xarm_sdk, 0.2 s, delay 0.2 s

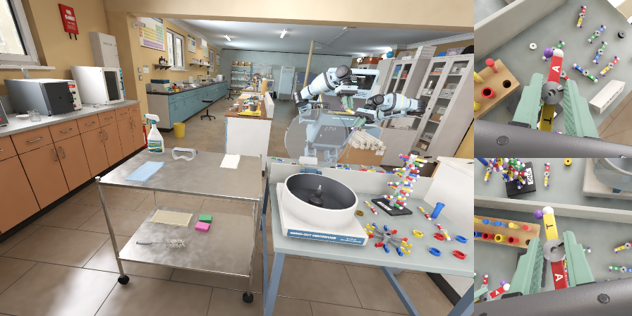R 623 -169 472, 47 18 -86, 33 -94 -1, 23. L 500 -35 345, 41 -53 -74, -79 -62 1, 23. Base. Camera 1831 -689 618, -91 -7 -40, -11 99 6
right.set_servo_cartesian([622.7, -169.0, 471.8, -179.3, -30.4, 18.9])
right.set_gripper_position(177)
left.set_servo_cartesian([499.6, -34.9, 345.4, 179.5, -41.9, -51.6])
left.set_gripper_position(177)
base.move(0.0, 0.0, 0.0)

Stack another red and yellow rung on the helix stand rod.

right.set_gripper_position(0)
left.set_servo_cartesian([499.7, -34.9, 336.1, 179.5, -41.9, -51.7])
left.set_gripper_position(0)
base.move(0.1, 0.0, 0.0)
